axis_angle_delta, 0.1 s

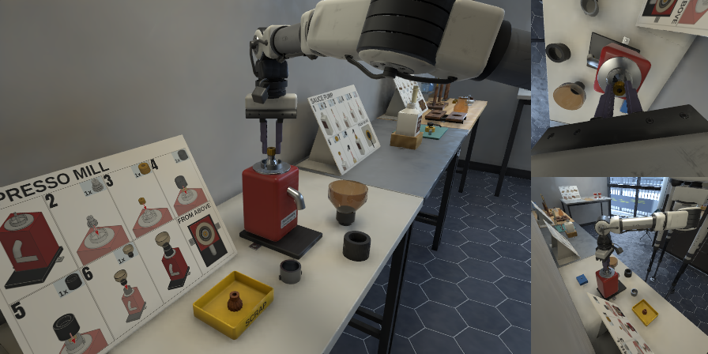R 847 -110 230, 0 1 -100, 92 38 0, 20. Camera 524 583 471, 41 -83 -38, -90 -44 -1

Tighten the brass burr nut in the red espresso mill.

position: -0.1 0.0 0.0; rotation: 0.02 0.02 -1.00 1.0; gripper: 0.0
